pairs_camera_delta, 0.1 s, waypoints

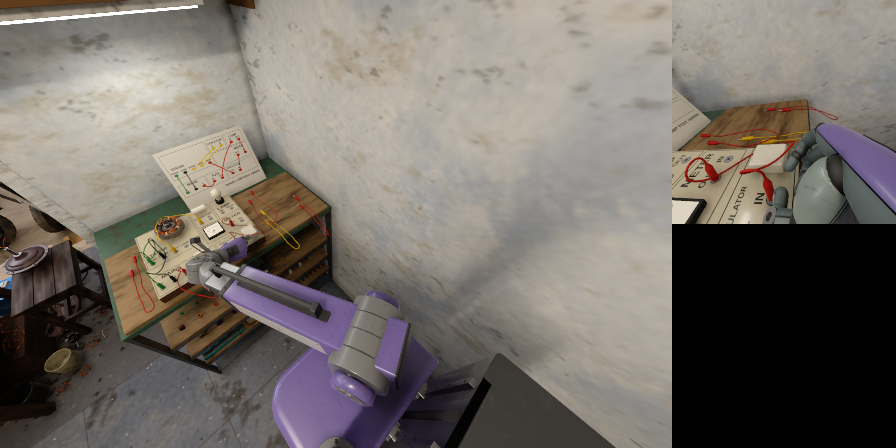R -398 71 892, -39 -5 92, 85 -40 34, 7, tips 17 29 104, 18 66 105, 7 36 87, -9 32 79, -18 32 70. Base. Head -42 50. Camera 1673, 0 -65 -76

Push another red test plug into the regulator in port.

position x=-10 y=-6 z=+21 rotation rx=-0.1 ry=+0.1 rz=+0.0 grip=-5 thumb thumb_x=+0 thumb_y=+2 thumb_z=+0 index index_x=+1 index_y=-2 index_z=-1 middle middle_x=+0 middle_y=-1 middle_z=-2 ring ring_x=+0 ring_y=-1 ring_z=-2 little little_x=+0 little_y=+0 little_z=+1 | base forward=+0 left=+0 turn_left=+0.0
